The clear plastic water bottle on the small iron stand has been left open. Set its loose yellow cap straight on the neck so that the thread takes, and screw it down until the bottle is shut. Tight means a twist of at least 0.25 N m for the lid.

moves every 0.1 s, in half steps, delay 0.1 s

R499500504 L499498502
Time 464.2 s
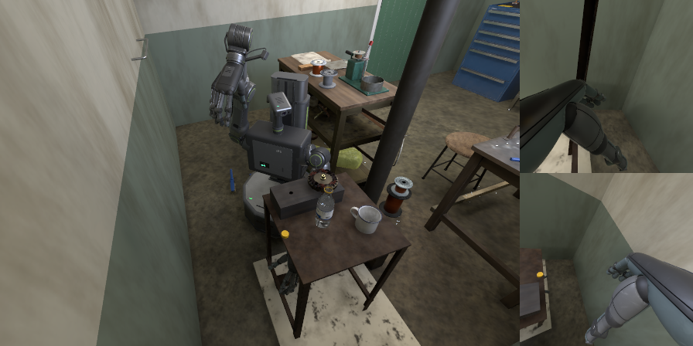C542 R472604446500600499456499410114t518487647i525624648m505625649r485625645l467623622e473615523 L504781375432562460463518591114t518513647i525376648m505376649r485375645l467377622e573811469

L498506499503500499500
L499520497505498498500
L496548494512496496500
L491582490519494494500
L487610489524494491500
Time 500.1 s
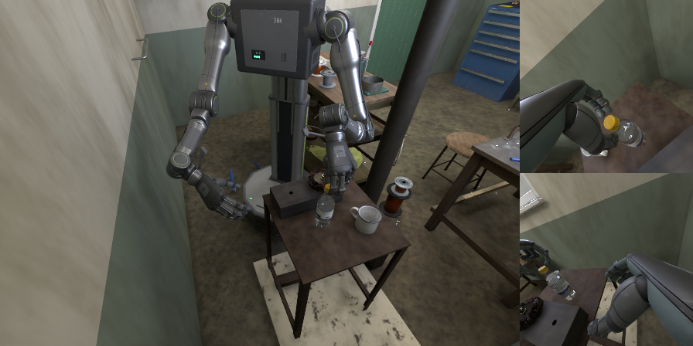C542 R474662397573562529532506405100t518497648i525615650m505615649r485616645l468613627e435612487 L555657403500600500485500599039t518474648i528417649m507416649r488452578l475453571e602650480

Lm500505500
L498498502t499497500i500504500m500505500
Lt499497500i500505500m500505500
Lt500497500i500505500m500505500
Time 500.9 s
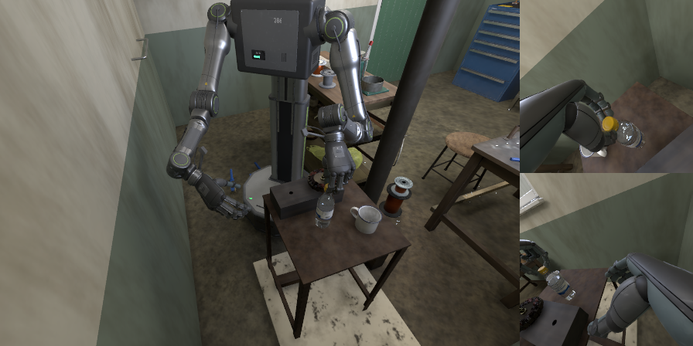C542 R474662397573562529532506405100t518497648i525615650m505615649r485616645l468613627e435612487 L554657402500600500485500599027t518470648i529425649m507425649r488452578l475453571e601650480

L500512504500502500500t503468489i497515495m499514494l501500497
L500510504500514500500t503471490r500500496l501499497
L500510504500532500500r500500497l501499497
L502510502500562500500i498515495r500500497
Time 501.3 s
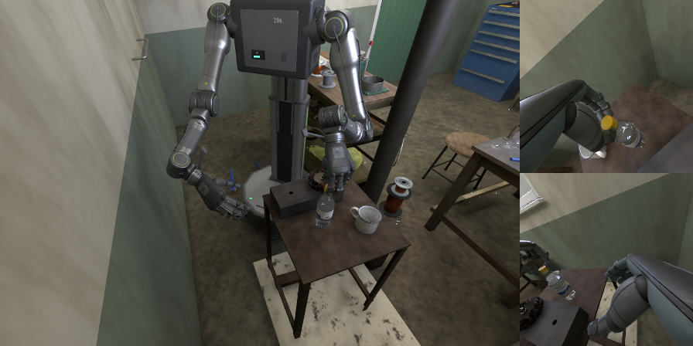C542 R474662397573562529532506405100t518497648i525615650m505615649r485616645l468613627e435612487 L554658403500600500489500599022t518466647i528426649m506426648r488452574l475453567e602650481

L502510502500590500500r500499497l500500497
L502510504502608500500r500499497
L502508506502614500500r500499497l500499497
L504508504502612502500
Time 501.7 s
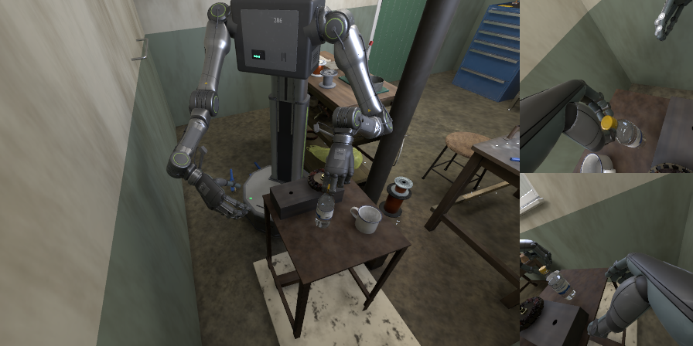C542 R474662397573562529532506405100t518497648i525615650m505615649r485616645l468613627e435612487 L554658403502600499547500588022t518466647i529426649m506426648r488451570l474452563e624638478

L504508504502606504500t502472490r500499497l500499498
L504508502502600504500
L504508502502598504500r500499498l500499498
L504508502502598502500
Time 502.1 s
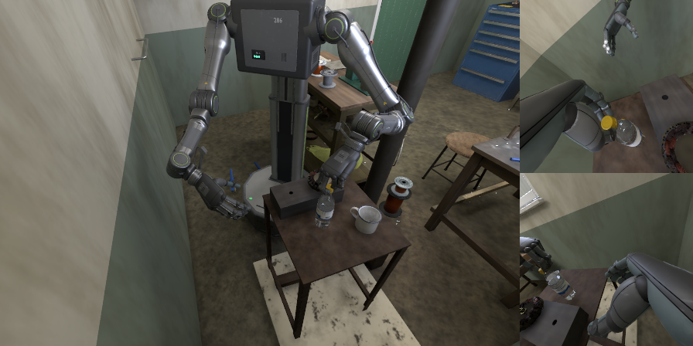C542 R474662397573562529532506405100t518497648i525615650m505615649r485616645l468613627e435612487 L554658403501600499585499553022t518466647i529426649m506426648r488451567l474451562e633630473

L504508502502598502500r499498499
L504508502502602502500
L504508502502606502500
L502508502502590502500
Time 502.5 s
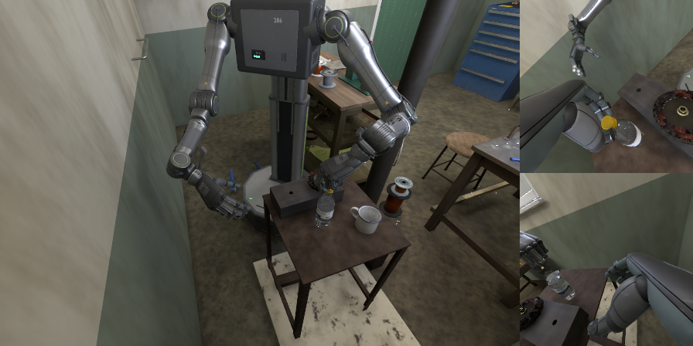C542 R474662397573562529532506405100t518497648i525615650m505615649r485616645l468613627e435612487 L555658403500600499600500498022t518466647i529426649m506426648r488449566l474450560e631625464

L502508500502564500500
L502508502500538500500
L502508502500518498500t500472491i497516495
hold
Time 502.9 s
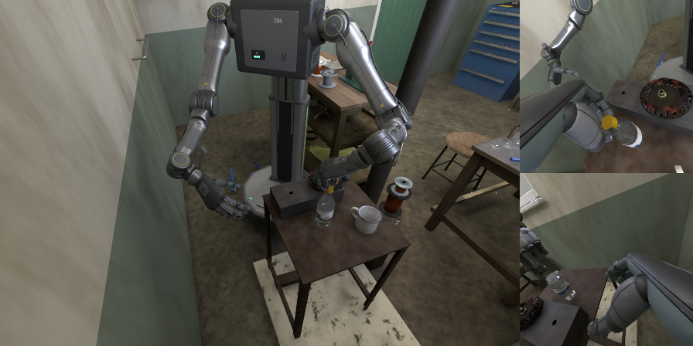C542 R474662397573562529532506405100t518497648i525615650m505615649r485616645l468613627e435612487 L555658403499600500593501463022t520466647i529425649m506426648r488449566l474450560e622625456

hold
hold
R506496502500502496500t500503500i500499500m500498500r500498500l499498501 L500496502
R516496501500504494500t500506500i500497500m500495500r500495500 L500480502
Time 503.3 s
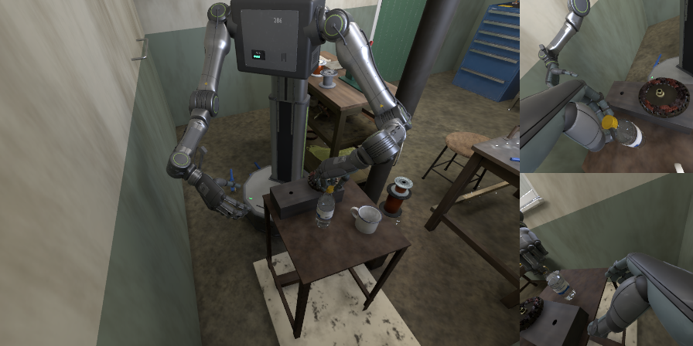C542 R474662397573562529532506405100t518497648i525615650m505615649r485616645l468613627e435612487 L555658403500600500592500462022t519466647i529425649m506426648r488449566l474450560e621626456

R534496499500508486500m500495500r500495500 L494458500500494500500
R548494498499510480500i500497499m500496500r500496500 L484436499500486500500
R558494498499514476500i500497500 L460414497500466500500
R560494498501516474500t500501500i500501500 L438404494500446500500
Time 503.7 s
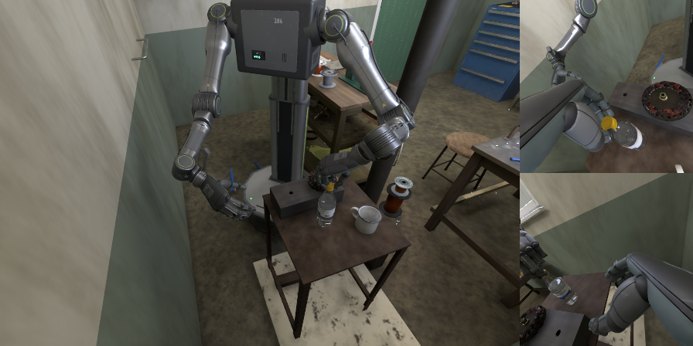C542 R480661395579555525528503404090t518503648i525611649m505610649r485610645l467611628e437614488 L554652402500600500594500467022t516466647i529427649m507425649r488449566l474450560e623623454

R562494498501516472500t499500500i500498500 L418412487500426500500
R562494498503516472500t500499500 L405426483498414500500
R552494498503516478500t500499500 L393444482498410502500
R542494499503512482500 L383454480498412502500
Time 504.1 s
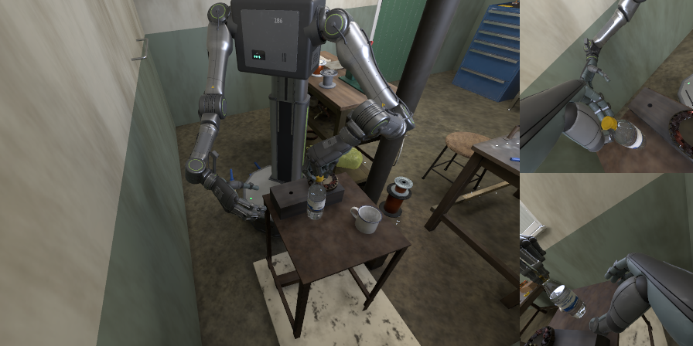C542 R491660393589542518520500402088t518503648i525609649m505609649r485610645l467611628e443618490 L541639400501600500600499508022t516466647i529427649m507425649r488449566l474450560e620622450

R526496501500508488500 L377462480498422502500
R514496502 L373470480498434502500
R506496504 L371476482498450502500
L372482484498464500500
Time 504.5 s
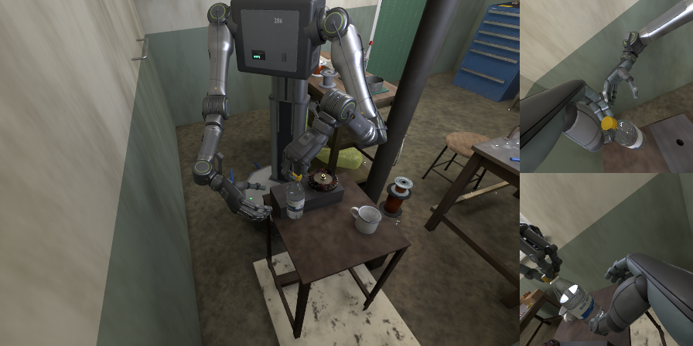C542 R496660392592536514515500401088t518503648i525608649m505609649r485610645l467611628e446620492 L520634396500600501587500550022t516466647i529427649m507425649r488449566l474450560e598631448

L386486486498476500500t505471490
L404490489498486498500
L428492494
L448494496
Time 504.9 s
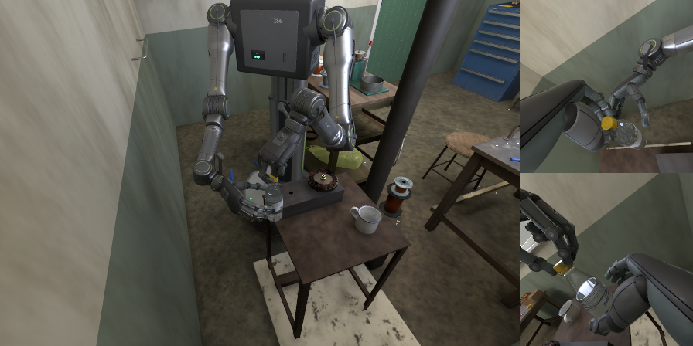C542 R496660392592536514515500401088t518503648i525608649m505609649r485610645l467611628e446620492 L502632393499600500579500561022t516466647i529427649m507425649r488449566l474450560e571636448

L468496499
L482496501500498500500
L490496504
hold
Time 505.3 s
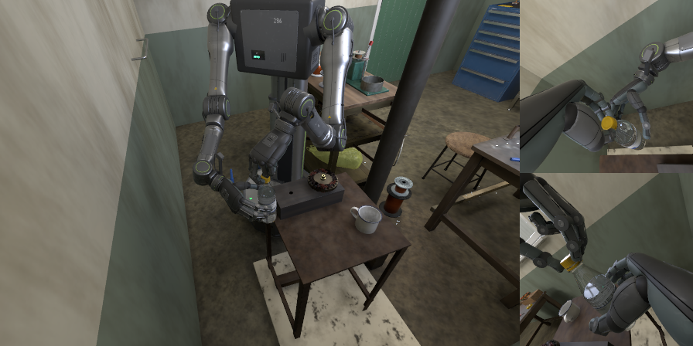C542 R496660392592536514515500401088t518503648i525608649m505609649r485610645l467611628e447620492 L497632392500600500578500562022t516466647i529427649m507425649r488449566l474450560e562636449

L498494502498500500500
hold
hold
L500496504
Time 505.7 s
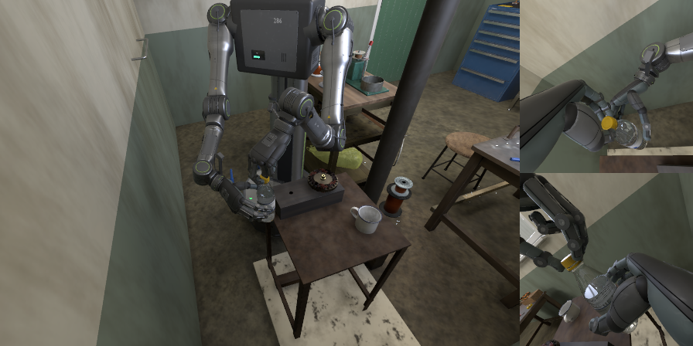C542 R496660392592536514515500401088t518503648i525608649m505609649r485610645l467611628e446620492 L496632392500600500578500562022t516466647i529427649m507425649r488449566l474450560e562636449

hold
hold
R502494508
L500496506
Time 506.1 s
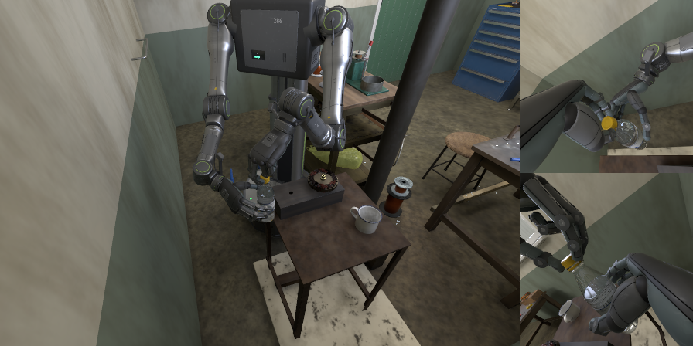C542 R496660392592536514515500401088t518503648i525608649m505609649r485610645l467611628e446620492 L496632392500600500578500562022t516466647i529427649m507425649r488449566l474450560e562636449

R502494508
hold
hold
Lt505471490i497515494
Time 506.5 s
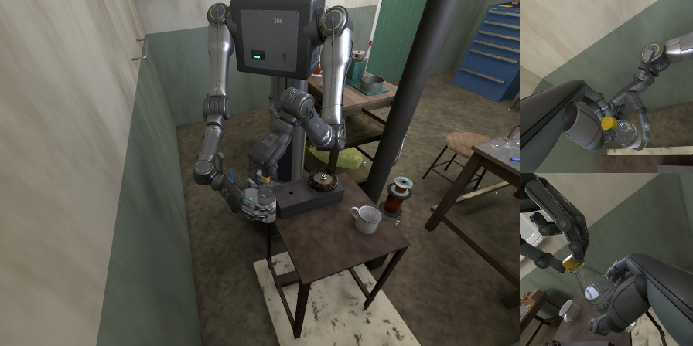C542 R496660393592536514515500401088t518503648i525608649m505609649r485610645l467611628e447621492 L497632393500600500578500562022t516466647i529427649m507425649r488449566l474450560e562636449

hold
Rt500504500i500496500m500496500r500496500l501497501
Rt500505500i500495500m500495500r500495500l501495502
Rt500505500i500495500m500495500r500495500l500496501
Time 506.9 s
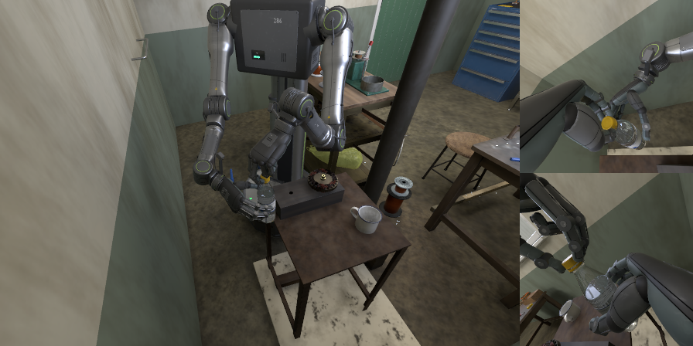C542 R496660393592536514515500401085t518504648i525606649m505607649r485608645l467610629e447621492 L497632393500600500578500562022t517466647i529427649m507425649r488449566l474450560e562636449

Rt500505500i500495500m500495500r500495500l500496501
Rt500505500i500495500m500495500r500495500l500496500
Rt500505500i500495500m500495500r500495500l499499499
Rt500504500i500495500m500495500r500495500l499502499
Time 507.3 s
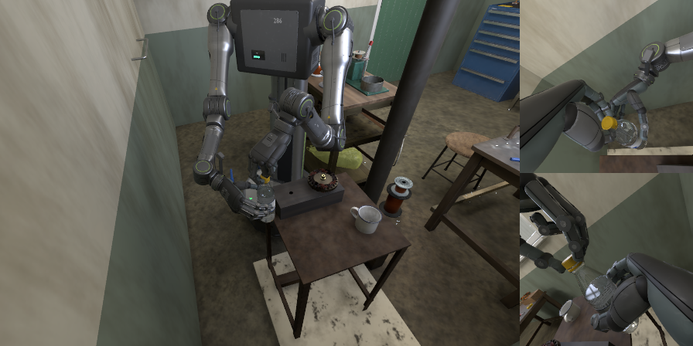C542 R496660393592536514515500401072t518510648i525600649m505601649r485601645l468600632e447621492 L497632393500600500578500562022t517466647i529427649m507425649r488449566l474450560e562636449

Rt500504500i500495500m500495500r500495500l499504498
Rt500504500i500495500m500495500r500495500l499504498
Rt500504500i500495500m500495500r500495500l499504498
Rt500504500i500495500m500495500r500495500l499509498
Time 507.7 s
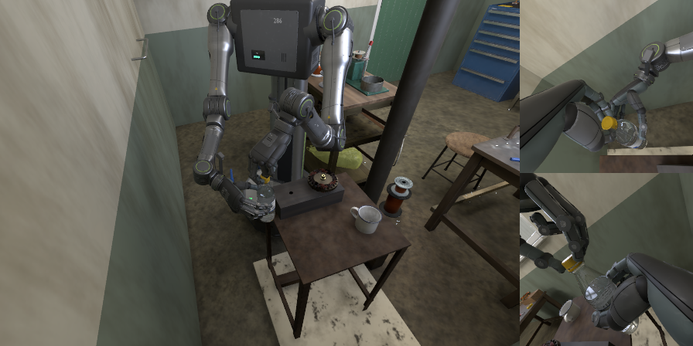C542 R496660393592536514515500401062t518515648i525594649m505595649r485595645l468599632e447621492 L497632393500600500578500562022t517466647i529427649m507425649r488449566l474450560e562636449

Rt500499500i501500500m500495500r500495500
Rt500505500i500498500m500499500r500495500
Rt501518498i500492499m500497499l499503499
Rt502531495i499485498m500494498
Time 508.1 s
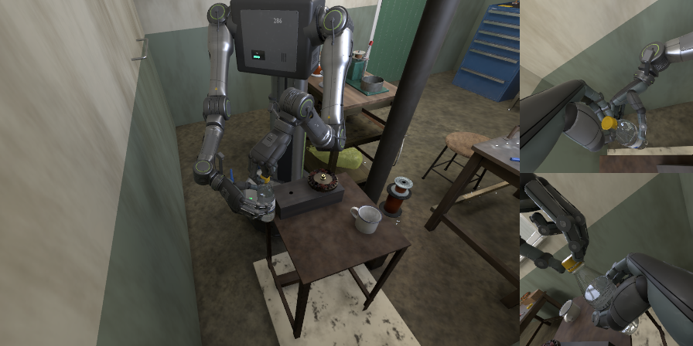C542 R496660393592536514515500401059t518515648i525592649m505592649r485590645l468605630e447621492 L497632393500600500578500562022t517466647i529427649m507425649r488449566l474450560e562636449

Rt502533493i500484497m500492498r500496499l500501500
Rt502533493i500482497m500490498r500495499 L498494504500506500500
Ri500481497m500489498 L498494504500516500500
L500494504500532500500
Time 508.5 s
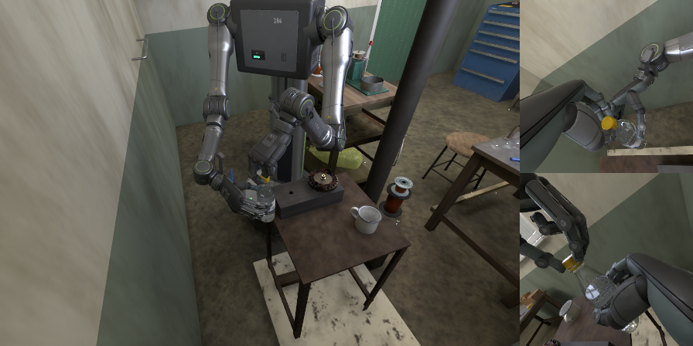C542 R496660393592536514515500401054t518519648i525590649m505591649r485590645l468606630e447621492 L496632393500600500580500560022t517466647i529427649m507425649r488449566l474450560e562636449

Rr500495499 L500494504500548500500
L500494504500560500500
L500494504500566500500
L498494504500564502500
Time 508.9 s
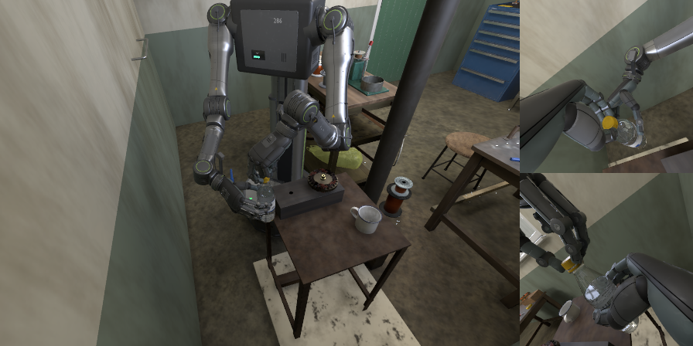C542 R496660393592536514515499401054t518518648i525589649m505590649r485589644l468606630e447621493 L497632393501600499593500537022t521466648i528426649m506427648r488449566l474450560e566633445

Rt503534492i499484497m500491498l500499500 L500494504502556502500
R500496506502500500500 L498494504502544502500t497471489i497517494m501510495
R500494506 L500492504500528500500
L500494504500516500500t493471489m501509496
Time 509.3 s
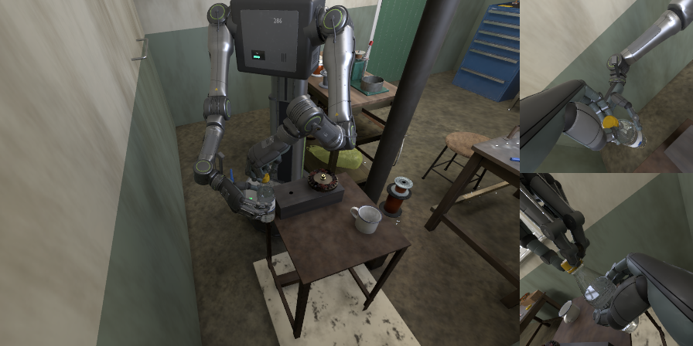C542 R496660393592536513514499401054t518518648i525589649m505590649r485589644l468605630e447621493 L497632392500600500600500507021t525466648i527425649m507428648r488449566l474450560e568629440

Rm500492498l500499500
hold
L498494506t491472489m500509496
hold
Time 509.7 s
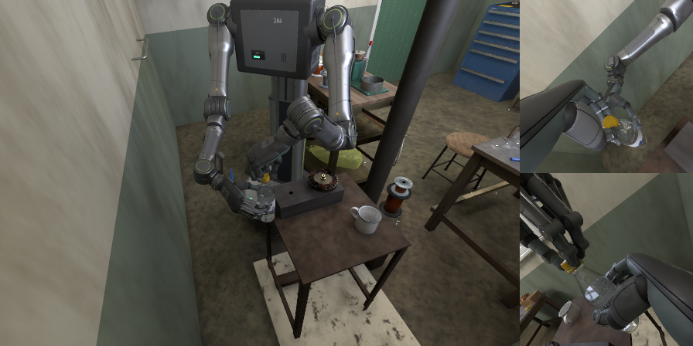C542 R496660393592536513514500401054t518518648i525589649m505590649r485589644l467604630e447622493 L497632393500600500600500503021t525466647i527425649m508428648r488449566l474450560e568628439

Rl500499500
Rt502526495i500488498m500494499r500497500 Lt490472489
Rt501509499i500496500m500498500r500499500 L500494504500498500500
Rt500499500i500501500m500501500r500501500l500501500 L500494504500496500500
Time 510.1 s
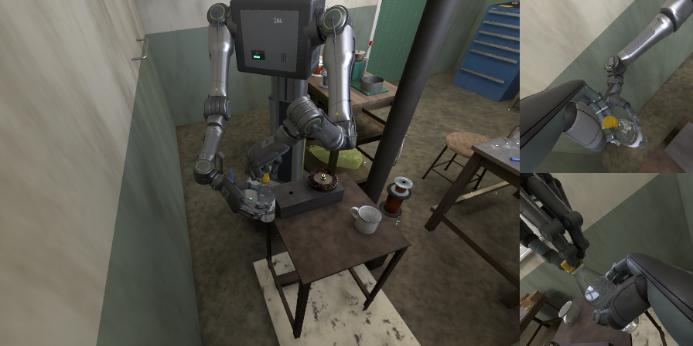C542 R496660393592536513514500401054t518518648i525589649m505590649r485588644l467603630e447622493 L497632393500600500600500503022t523466647i527425649m508427648r488449566l474450560e568628439

Rl500502500 L500494504500494500500
Rt499500500i500501500m500501500r500502500l500502500 L498494504500494500500
Rt499501500m500501500r500502500l500502500 L498494504500494500500t497473490i498516494m499513494
Rt499499500i500502500m500503500r500504500l500503499 L500496504500492500500
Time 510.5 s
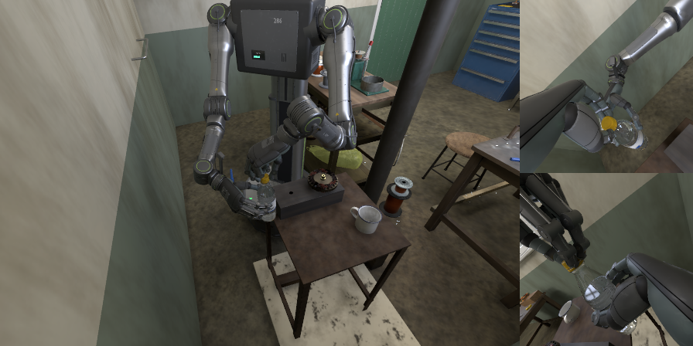C542 R496659392592536514514500401060t519514649i525592649m505592649r485590644l467605630e447621493 L496632393500600500600500507022t513465647i528427649m508424649r488449566l474450560e568628440

Rt499497500i500506500m500507500r500508500l500506498 L500496504500492500500t503473491i498514495m499515494
Rt499493499i500511499m500510500r500510500l500507497 L502496504500492500500t507474492m500517493
Rt500492499i500512499m500511500r500512500l500508497 L508494504t510474492
Rt500491500i500511500m500510500r500512500l500509496 L520494507
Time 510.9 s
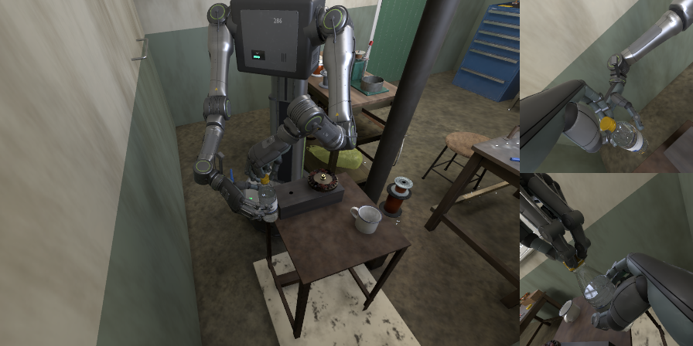C542 R496659393592536514515500401076t517508648i525602649m505602649r485601644l468611628e447621493 L497632393499600500599501512021t509465646i528429648m509423649r488449566l474450560e568629441

Rt500491500i500509500m500510500r500512500l499511495 L542494509t510472491
Rt500490500i500509500m500511500r500511500 L566496514
Rt500490500i500509500m500511500r500510500l499507497 L595498519498504498500
Rt500492500m500508500r500508500 L617502524500510498500t509471490m498516493
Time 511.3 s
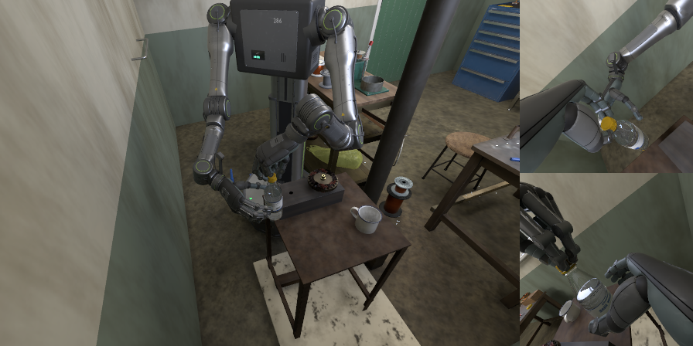C542 R496659393592536514515500401097t518498648i525613649m505614649r485614644l467621624e447621493 L504632394499600500599501512022t512466647i528428648m509424649r488449566l474450560e575629441

Ri500505500 L631504526500518500500
L635508527500526500500
L635516527502538500500
L633526527502552498500
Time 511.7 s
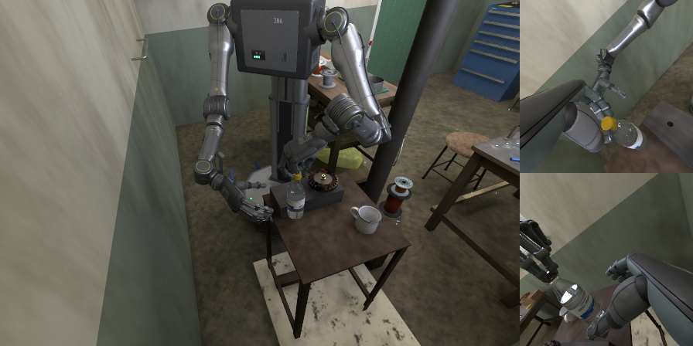C542 R496659393592536514515500401110t517492648i525620649m505619649r485620645l467622623e447621493 L526634397500600499600500501022t516466647i528428649m507425649r488449566l474450560e599626443

L625542526502566498500
L615556526502574500500
L593568521502566500500
Rl500501500 L567574516502552500500
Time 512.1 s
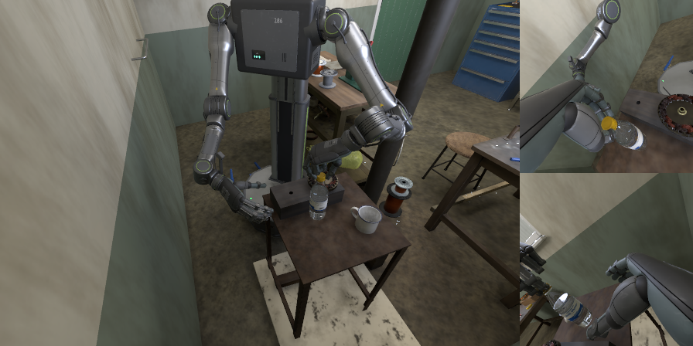C542 R496659393592536514515500401110t517492648i525620649m505619649r485620645l467622623e447621493 L547642401500600500594500465022t516466647i528428649m507425649r488449566l474450560e616621447

L542570511500534500500
Rl500499500 L522562509500520498500
Rl500499501 L510546506500510498500
Rl500498501 L504532504
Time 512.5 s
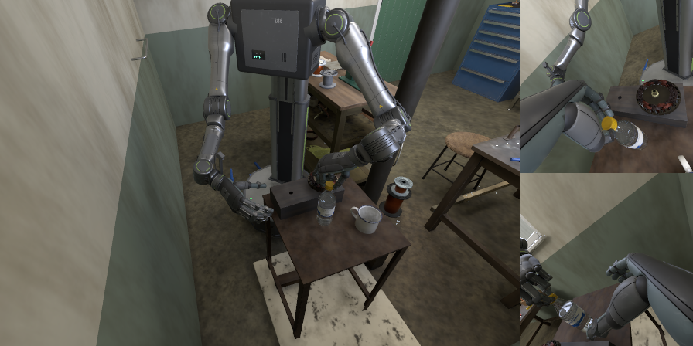C542 R496659393592536514515500401110t517492648i525620649m505619649r485620645l467621623e447621493 L554654402499600500585501447022t516466647i528428649m507425649r488449566l474450560e618624451

Rl501497502 L502518504t506471490
Rl500499501 L500508504
hold
hold
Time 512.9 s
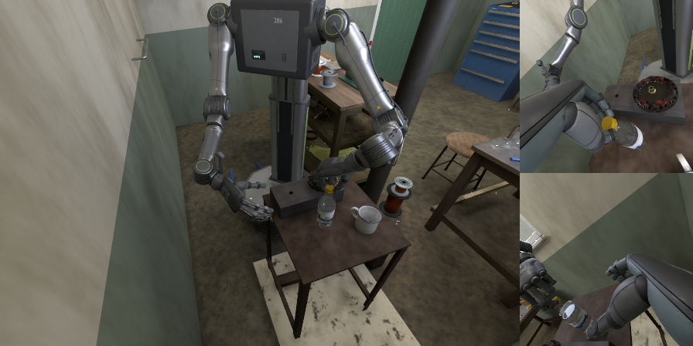C542 R496659393592536514515500401110t517492648i525620649m505619649r485620645l467619624e447621493 L555658402500600500584500446022t518467647i528427649m507425649r488449566l474450560e617626452

hold
hold
hold
hold
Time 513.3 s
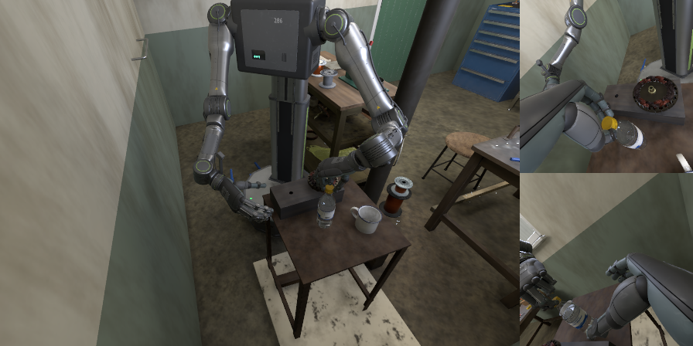C542 R496659393592536514515500401110t517492648i525620649m505619649r485620645l467619625e447621493 L555658402500600500584500446022t518467647i528427649m507425649r488449566l474450560e616626452

R498498504
hold
hold
R500496504
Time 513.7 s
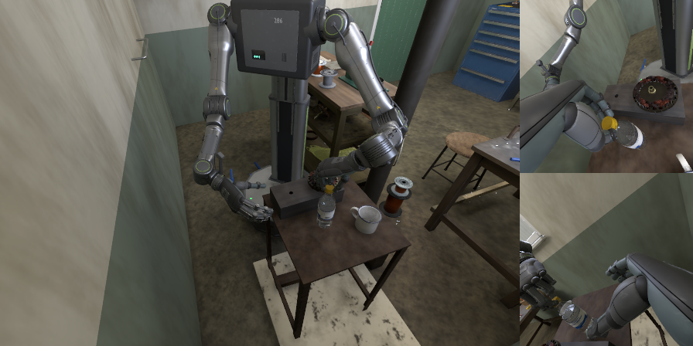C542 R496660393592536514515500401110t517492648i525620649m505619649r485620645l467619625e447620492 L555658402500600500584500446022t518467647i528427649m507425649r488449566l474450560e616626452

hold
hold
L500502502t502485496i499507498m500507497
Lt499500500i500501500m500501500
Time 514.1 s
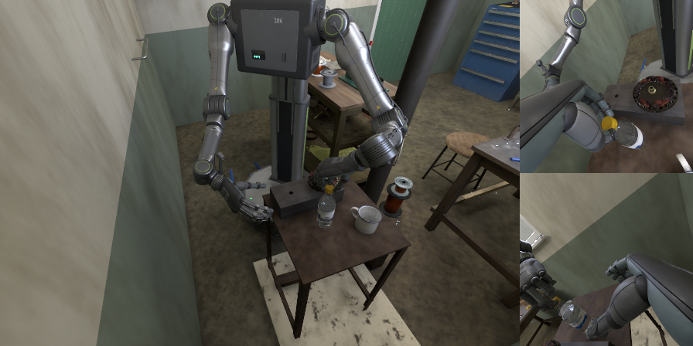C542 R496660392592536514515500401110t517492648i525620649m505619649r485620645l467619625e447620492 L555658402500600500584500446022t518467647i528427649m507425649r488449566l474450560e616626452

Lt500501500i500499500m500499500
hold
Lt501499500i500498500m500499500
Lt501500500m500498500
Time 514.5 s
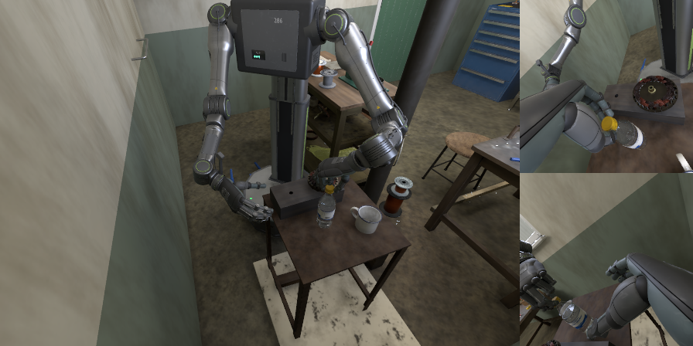C542 R496660393592536514515500401110t517492648i525620649m505619649r485620645l467619625e447620492 L555658402500600500584500446026t517469648i528426649m507424649r488449566l474450560e616626452

Lt500504500i500494500m500494500r500500501l500500501
Lt500507500i500488500m500490500r500501502l500501502
Lt500510500i499487500m500490500r500503507l501503506
Lt500506500i500492500r500502505l502504506
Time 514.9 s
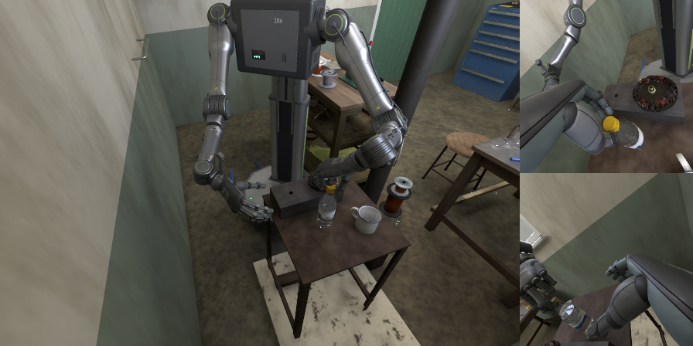C542 R496660392592536514515500401110t517492648i525620649m505619649r485620645l467619625e447620492 L555658402500600500584500446043t518476648i528415649m507415649r488450569l474451563e616626452

Lt500501500r501503505l501502506
Lt500498500r500501506l500500504
L500490504l500499504
L500478504498502500500l501500502
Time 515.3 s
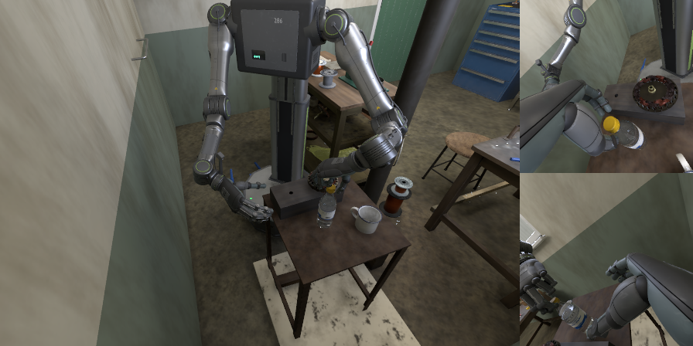C542 R496660392592536514515500401110t517492648i525620649m505619649r485620645l467619625e447620492 L555658402500600500584500446047t518477648i528412649m507412649r488453576l474453569e616626452

L500456504494504500500l501500501
L498428504486510500500
L498402508470520499500
L500386512448534498500
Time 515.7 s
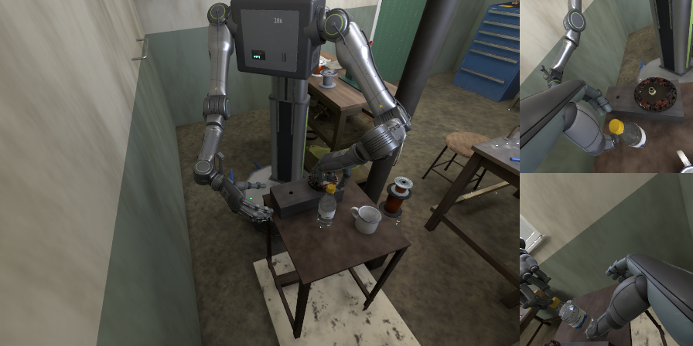C542 R496660392592536514515500401110t517492648i525620649m505619649r485620645l467619625e447620492 L555651402500600495582497443047t518477648i528412649m507412649r488453578l475453570e618623451

L501392516436542498500
L501416518434544498500
L502444514446536498500
L500468510464524499500
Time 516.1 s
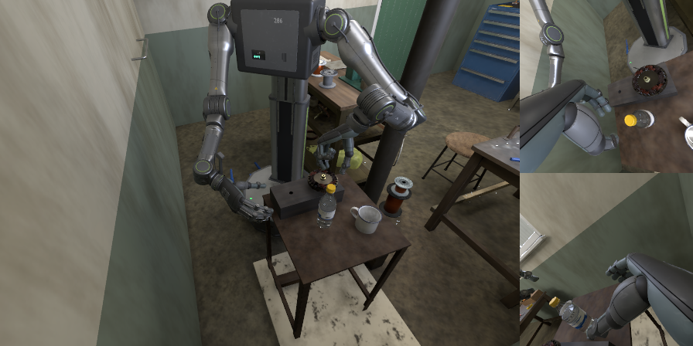C542 R496660393592536514515500401110t517492648i525620649m505619649r485620645l467619625e447620492 L555634403496592461568474431047t518477648i528412649m507412649r488453578l475453570e626615449

L500482506480514499500
hold
hold
hold
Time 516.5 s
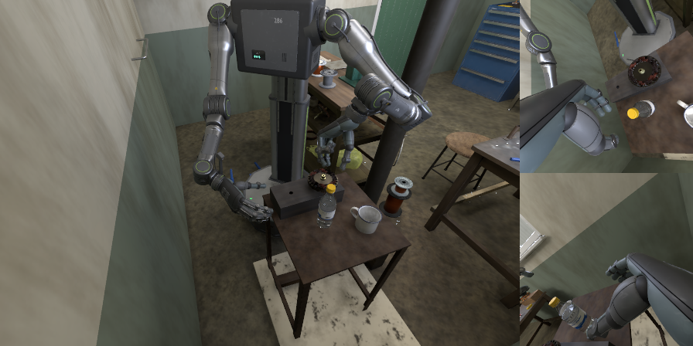C542 R496660392592536514515500401110t517492648i525620649m505619649r485620645l467619625e446620492 L555631403492587451562465430047t518477648i528412649m507412649r488453578l475453570e630613450

hold
hold
L500498502
hold
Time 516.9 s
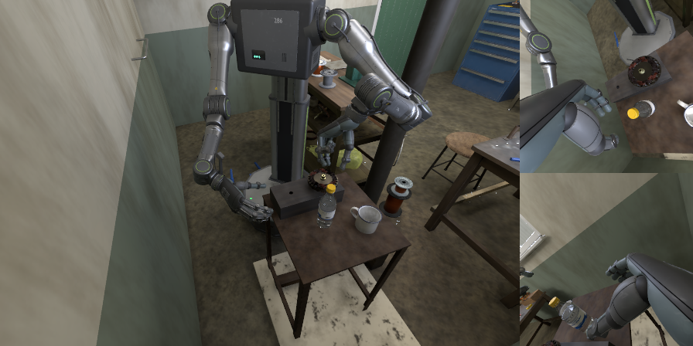C542 R496660392592536514515500401110t517492648i525620649m505619649r485620645l467619625e446620492 L555631403492587451562465429047t518477648i528412649m507412649r488453578l475453570e631612450

hold
hold
hold
hold
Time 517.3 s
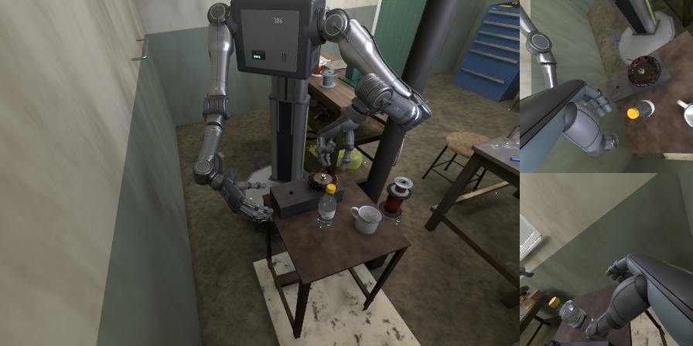C542 R496660392592536514515500401110t517492648i525620649m505619649r485620645l467619625e447620492 L555631403492587451562466429047t518477648i528412649m507412649r488453578l475453570e631612450

done
